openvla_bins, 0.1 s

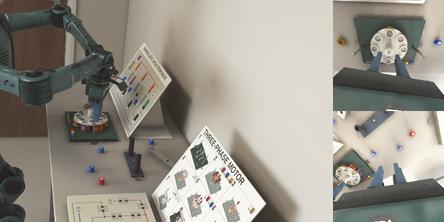R -242 16 1629, -14 90 41, -9 40 -91, 30. L -305 -39 1904, -13 90 41, 6 42 -91, 37. Base. Camera 896, 13 -90 -41

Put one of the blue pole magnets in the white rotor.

130 131 145 129 120 125 83 125 117 133 128 128 128 85 128 128 128
